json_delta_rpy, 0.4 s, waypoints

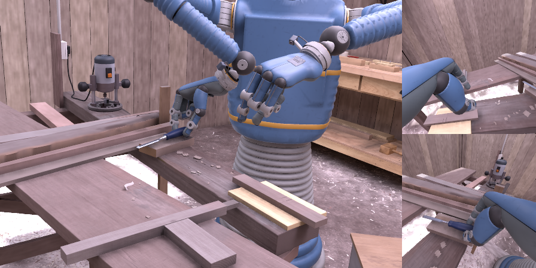R 515 -334 57, 36 -22 -91, -49 -87 2, 12, tips 26 48 198, 29 99 200, 11 72 101, -19 69 90. L 793 -80 201, 5 -41 -91, -82 50 -27, 25, tips 26 -39 198, 28 -110 200, 11 -70 119, -18 -65 107. Camera 1968 -20 510, -94 -16 -30, -18 98 5

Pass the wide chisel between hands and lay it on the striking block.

{"right": {"position": {"x": 0.4, "y": 0.4, "z": -2.7}, "rotation": {"roll": 0.6, "pitch": 0.7, "yaw": 0.1}, "grip": 0.00, "thumb": {"thumb_x": 4.3, "thumb_y": 24.1, "thumb_z": -7.1}, "index": {"index_x": 3.5, "index_y": -23.6, "index_z": -7.9}, "middle": {"middle_x": 0.0, "middle_y": 0.0, "middle_z": -0.1}, "ring": {"ring_x": 0.0, "ring_y": 0.1, "ring_z": 0.0}}, "left": {"position": {"x": 0.2, "y": 0.3, "z": 0.2}, "rotation": {"roll": 0.1, "pitch": 0.3, "yaw": -0.2}, "thumb": {"thumb_x": 0.1, "thumb_y": -0.1, "thumb_z": 0.0}, "index": {"index_x": -0.1, "index_y": 0.4, "index_z": -0.1}, "middle": {"middle_x": -0.1, "middle_y": -0.2, "middle_z": 0.3}, "ring": {"ring_x": 0.0, "ring_y": 0.0, "ring_z": 0.1}}}
